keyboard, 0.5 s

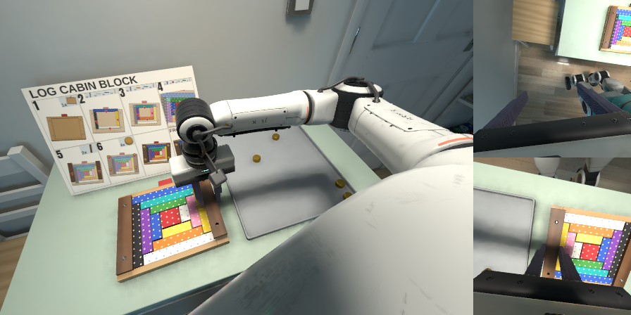R -72 476 280, 0 100 0, -94 0 -34, 33. L -439 217 -149, 0 100 0, 82 0 57, 128. Base. Head -34 48. Camera 524, 0 74 67, 100 0 0

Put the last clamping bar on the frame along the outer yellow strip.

R> f10 x10
